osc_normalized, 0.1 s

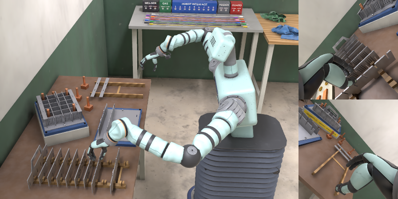R 496 -320 168, 14 0 -99, 99 0 14, 52, tips 13 7 105, 18 72 105, 3 72 105. L 658 406 101, 9 0 -100, -99 -5 -9, 14, tips 13 -26 104, 18 -52 105, 3 -53 105. Base. Camera 353 1553 1105, 6 -85 -52, -100 -8 0

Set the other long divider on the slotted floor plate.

[0.000, 0.000, 0.000, 0.000, 0.000, 0.000, -0.30, 0.000, 0.000, 0.000, 0.000, 0.000, 0.000, 0.000, 0.000, 0.000, 0.000, 0.005, -0.048, 0.000, 0.000, 0.000, 0.65, 0.000, 0.000, 0.000, 0.000, 0.000, 0.000, 0.000, 0.000, 0.000, 0.000, 0.000, 0.000]
